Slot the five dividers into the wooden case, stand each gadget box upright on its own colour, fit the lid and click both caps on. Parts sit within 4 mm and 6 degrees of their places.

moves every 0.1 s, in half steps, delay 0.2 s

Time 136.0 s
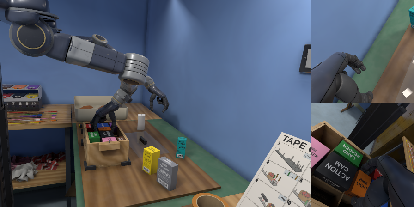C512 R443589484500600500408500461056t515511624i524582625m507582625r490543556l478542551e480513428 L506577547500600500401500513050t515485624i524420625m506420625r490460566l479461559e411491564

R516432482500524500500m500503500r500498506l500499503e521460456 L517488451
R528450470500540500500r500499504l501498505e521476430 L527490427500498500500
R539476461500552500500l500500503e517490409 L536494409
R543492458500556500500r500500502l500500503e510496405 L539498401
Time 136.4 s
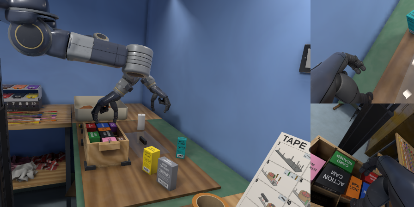C512 R447576481500600500402500479063t515507624i524586625m507586625r490541561l478540554e484506417 L510575538500600500401500513052t515487624i524420625m506420625r490460566l479461560e417487559

R540496459500558500500l500500503e503500405 L538500403e551510449
R539498461500558500500r500500502l501500502e496498405 L534500405
R540500464500558500500r500500502e489498408 L534502405e543522447
R541500462500556500500r500500502l501500501e485496412 L535500406e541530446
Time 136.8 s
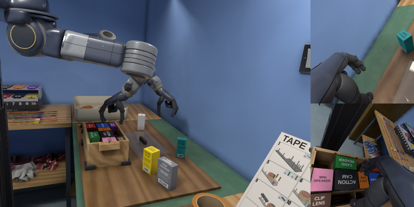C512 R458575471500600500404500529064t515507624i524586625m507586625r490541563l478540558e485505395 L520575514500600500401500513052t515487624i524420625m506420625r490460566l479461560e429486547

R541500462500556500500r500500502e480494416 L535502406e542528437
R541500462500558500500l500499501e475492420 L537500405e542524427
R541500462500558500500r500499501e472490425 L535504406e538526422
R539498461500556500500r500499501e468488430 L532512412
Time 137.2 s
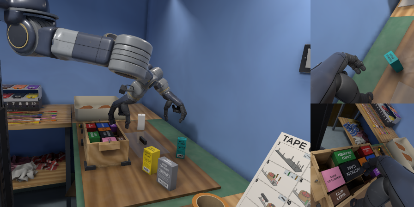C512 R466575464500600500423500563064t515507624i524586625m507586625r490541565l479539559e480503376 L527576496500600500401500512052t515487624i524420625m506420625r490460566l479461560e438491533

R538498462500556500500e467486436 L529520421
R540500464500558500500e467480444 L519530448
R540500464500558500500 L508534477
R539498465498556499500 L502522494
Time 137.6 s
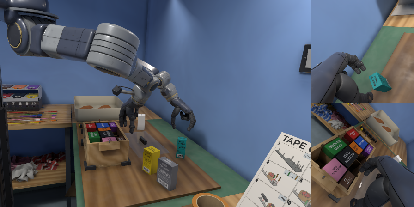C512 R476575455500600500458499591064t515507624i524586625m507586625r490540566l478539560e472499361 L534581479499600500401499513052t515487624i524420625m506420625r490460566l479461560e444499517

R539498465498556499500
R540500464500558500500e477458473
R540500464500558500500e484446485
R539498465500556500500e493436503 L494498501
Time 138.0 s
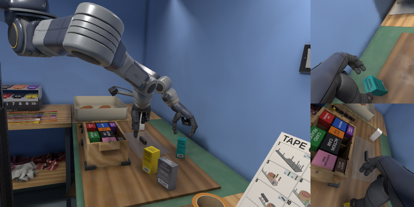C512 R485575446500600500501500600064t515507624i524586625m507586625r490540566l478539560e466492353 L535584478500600500401500512052t515487624i524420625m506420625r490460566l479461560e444502515

R537498467498554499500e498434511
R534500469500550500500e495460504
R530502472500548500500e486510481
R526504474500542500500e482538472
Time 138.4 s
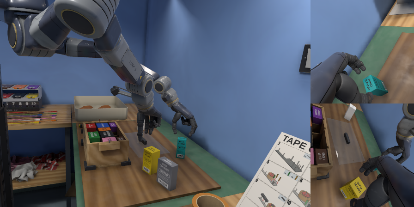C512 R495575438500600500545500589064t515507624i524586625m507586625r490540566l478539560e464480353 L535584478500600500401500512052t515487624i524420625m506420625r490460566l479461560e444502515

R522506481500532500500e488542481
R512506489500520500500e493534489
Re498518496
R499500502498502499500
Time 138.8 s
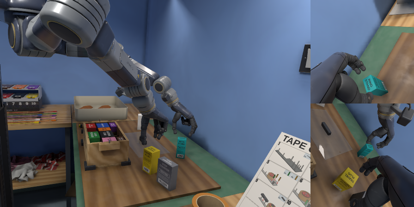C512 R499577434499600501563500578064t515507624i524586625m507586625r490540566l478539560e461487348 L535584477500600500401500512052t515487624i524420625m506420625r490460566l479461560e444502515

hold
R496498502
hold
hold
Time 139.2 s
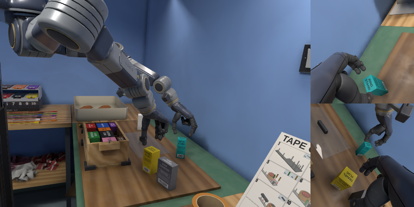C512 R499577434500600500563500578064t515507624i524586625m507586625r490540566l478539560e460488348 L535584478500600500401500512052t515487624i524420625m506420625r490460566l479461560e444502515

R495498504
hold
hold
L496500502
L495516504
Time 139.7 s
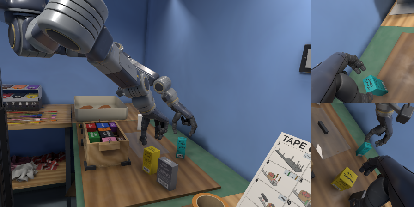C512 R499577434500600500563500578064t515507624i524586625m507586625r490540566l478539560e461489348 L535584478500600500401500512052t515487624i524420625m506420625r490460566l479461560e444502515

L495534504
L496540502
L496534502
L496518502
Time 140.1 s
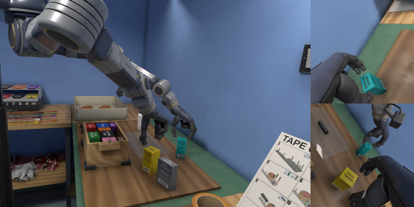C512 R499577434500600500563500578064t515507624i524586625m507586625r490540566l478539560e461489348 L535590478500600500401500512052t515487624i524420625m506420625r490460566l479461560e444507514

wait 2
L496498500
Lt500496500i500504500m500504500
Lt500495500i500505500m500505500
Li500505500
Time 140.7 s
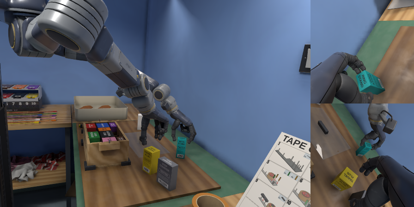C512 R499577434500600500563500578064t515507624i524586625m507586625r490540566l478539560e461489348 L535593478500600500401500512051t515487624i524420625m506420625r490460566l479461560e443509513

Lt500496500i500505500m500504500
Lt500496500i500505500m500504500
Li500505500m500504500
Lt500501500i500501500m500504500
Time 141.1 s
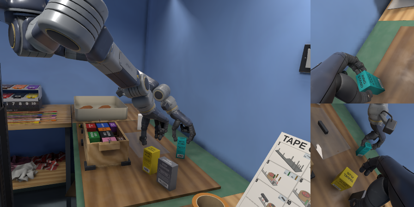C512 R499577434500600500563500578064t515507624i524586625m507586625r490540566l478539560e461489348 L535593478500600500401500512039t515481624i524427625m506426625r490460566l479461560e443509513

Lt500499500i500501500m501500500
Lt500494499i500503499m500501499r500500499l500500499
Lt500489498i499505499m500503499r500500497l501500497
L496494502t501488498i499506499m500504499
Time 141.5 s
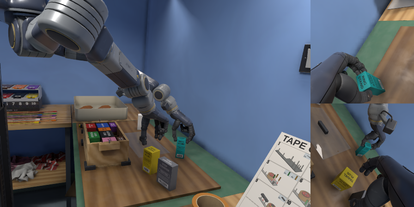C512 R499577434500600500563500578064t515507624i524586625m507586625r490540566l478539560e461489348 L535593478500600500401500512037t515481624i524429625m506428625r490460566l479461559e443509513

L496470502r500500497l501499497
L496442500i499507499m500505499r500500497l501500497
L496414500r500500497l500500498e502438520
L492398502r500500497l500500498e499426523
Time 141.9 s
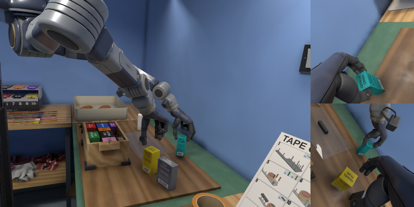C512 R499577434500600500563500578064t515507624i524586625m507586625r490540566l478539560e461489348 L534584478500600500401500512035t515479624i524429626m507428625r490460561l479461555e444504515

L473398502501508503500e491426537
L450410504501518503500r500499497l500499498
L425436507501528503500
L405460508502536504500
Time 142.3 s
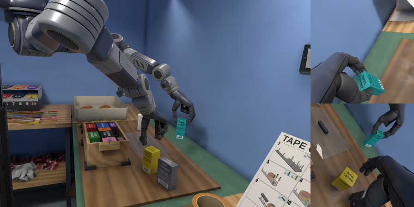C512 R499577434500600500563500578064t515507624i524586625m507586625r490540566l478539560e461489348 L529565479499600501402499519035t515479624i523430626m507429625r491460559l479460553e441487524

L393480508504540505500r499499498l500499499e457466572
L390492509503540507500e457476565
L389500508503540507500e456488562
L390500506504542505500r500498499l500499499e455498559
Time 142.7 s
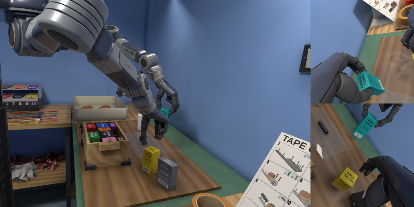C512 R499577435500600500563500578064t515507624i524586625m507586625r490540566l478539560e461488348 L507560481497600504411495545035t515479624i523430626m507429625r490458557l478459552e432478540

L391500507504542505500e456502555
L390500509504542505500e454502551
L389500508505542503500e455504545
L390500506505542503500e455506540
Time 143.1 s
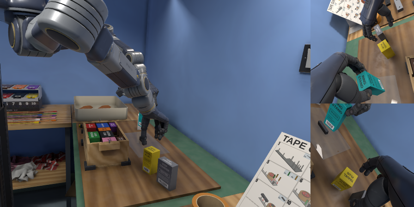C512 R499577434500600500563500578064t515507624i524586625m507586625r490540566l478539560e461488348 L480560483496599510433490573035t515479624i523430626m507429625r490457556l478458551e421476553

L394502506505540503500e458506537
L401504506505536503500e462506530
L424506504503528502500e473506521
L451508502502520501500e485510512
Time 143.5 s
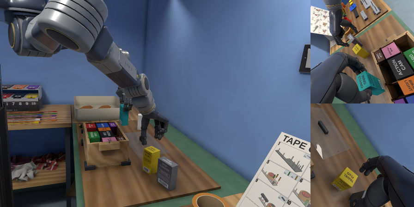C512 R499577435500600500563500578064t515507624i524586625m507586625r490540566l478539560e461488348 L458561485498599515456486589035t515479624i523430626m507429625r490457556l478458551e412476561

L476506501
hold
hold
hold
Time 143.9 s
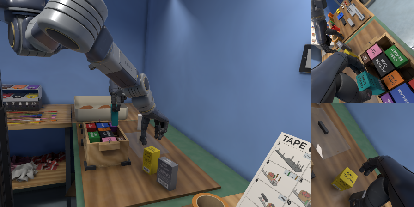C512 R499577435500600500563500578064t515507624i524586625m507586625r490540566l478539560e461488348 L454562485499599515462485591035t515479624i523430626m507429625r490457556l478458551e409477562

hold
hold
L497500501
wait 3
L498506499498498499500
L498512499497494501500
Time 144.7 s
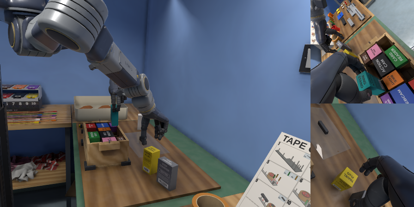C512 R499577435500600500563500578064t515507624i524586625m507586625r490540566l478539560e461488348 L454562485498599515462485591035t515479624i523430626m507429625r490457556l478458551e409477562

L499510502
L499508502
L497518501
L497530501
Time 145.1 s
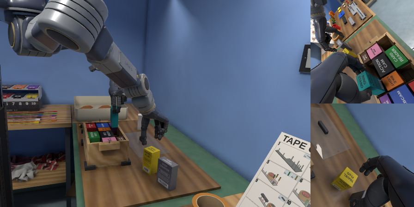C512 R499577435500600500563500578064t515507624i524586625m507586625r490540566l478539560e461488348 L454565485498599514459486590035t515479624i523430626m507429625r490457556l478458551e410479563

L501534503e512516496
L504530505
L501524506
L497518501
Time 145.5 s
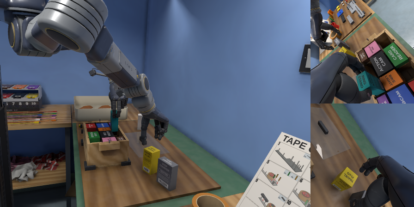C512 R499577434500600500563500578064t515507624i524586625m507586625r490540566l478539560e461488348 L455572486498599514459486590035t515479624i523430626m507429625r490457556l478458551e412482562

L498510496
L499504494
L499504497
L497506501498500499500
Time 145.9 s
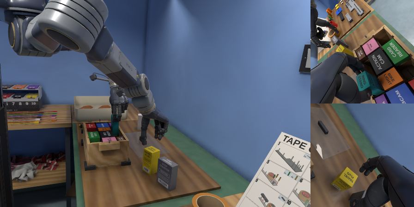C512 R499577435500600500563500578064t515507624i524586625m507586625r490540566l478539560e461488348 L455574485498599514459486590035t515479624i523430626m507429625r490457556l478458551e413484562

L496508507494500498500
L495510511489500498500
L493520515485500498500
L492532516483500497500t502489499i500506499m499505499
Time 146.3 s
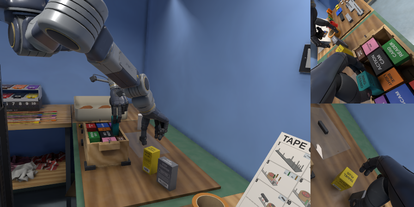C512 R499577434500600500563500578064t515507624i524586625m507586625r490540566l478539560e461488348 L455576486498599511459489591035t515479624i523430626m507429625r490457556l478458551e410488564

L494540513487500499500e467560519
L497538508491500499500e481550507
L498522503496500500500e492528502
L497506501e497508501
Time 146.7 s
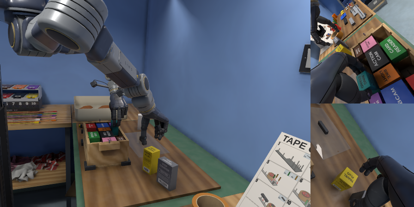C512 R499577435500600500563500578064t515507624i524586625m507586625r490540566l478539560e461488348 L454584488499600500459500591035t516480625i524429626m506429625r490457556l478458551e403500568

Le500502500
hold
R497498501500498500500t500502500i500499500m500499500 Lt500492499i500504499m500503499
R496494502500486500500t500501500 Lt500497500i500502500m500501500
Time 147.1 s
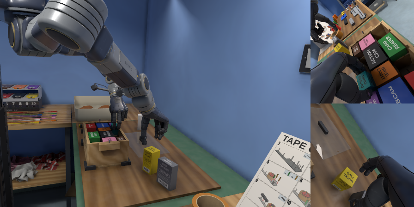C512 R499577434500600500563500578064t515507624i524586625m507586625r490540566l478539560e461489348 L454585489500600499459501591035t516479625i524429626m506429625r490457556l478458551e402501568

R497490505500474500500 L499498502t500501500i500499500m500499500
R500492507500470500500e513468517 Lt500502500i500498500m500498500
R502496508501468498500e498530492 L497498501t500503500i500497500m500497500
R499498509501464498500e489572476 L497496498t500504500i500496500m500496500
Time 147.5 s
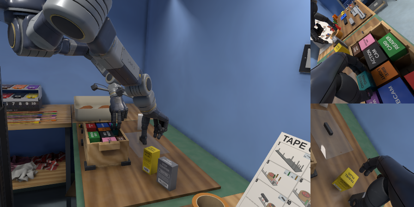C512 R499575435500600500552501585062t515508624i524586625m507585625r490540566l478539560e463481352 L454585489499600499459501591038t516481625i524428626m506428626r490457556l478458551e402501568

R497498508500456500500e490590479 L497484501500498500500t500507500i500492500m500493500r500502504l501502502
R497498508500448500500e499580497 L500468504500492500500t499504500r500501503l500501503
R498500511500444500500e510562511 L507474523500476500500i499496500r500502507l501502506
R500502514501444498500e522548526 L514488545500456500500r500501504l500501504
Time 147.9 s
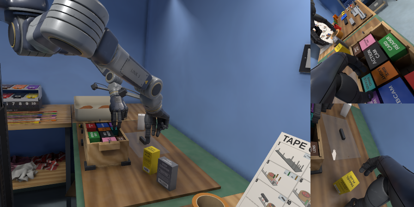C512 R499575437500600500519500598062t515508624i524586625m507585625r490540566l478539560e461497348 L454582489499600499457501590052t516487625i524420626m506420626r490458558l478459553e402498569

R500502514501444498500 L516498553500446500500l500500502e489450502
R499502513498444499500 L516500553500444500500r500500502l500500502e472492511
R500502512498444499500 L515500552498442499500i500501500e449538520
R498502511500444500500e521510530 L517500556500440500500r500500502e439564521
